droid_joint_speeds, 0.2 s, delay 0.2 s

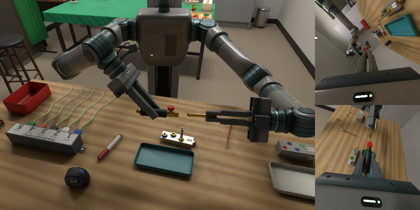R joints 85 25 -56 83 -87 79 -28, 729 -15 1002, 21 65 -73, 98 -16 14, 27. L joints 76 27 -45 42 -42 94 160, 756 157 1014, -15 -99 -8, 56 -2 -83, 9. Torso joints 530. Camera 1223 17 1435, -77 -4 -63, -4 100 0

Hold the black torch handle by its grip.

[0.00, 0.00, 0.00, 0.00, 0.00, 0.00, 0.00, 0.87, -0.02, 0.00, 0.00, 0.06, 0.00, -0.04, 0.02, 1.00, 0.000]
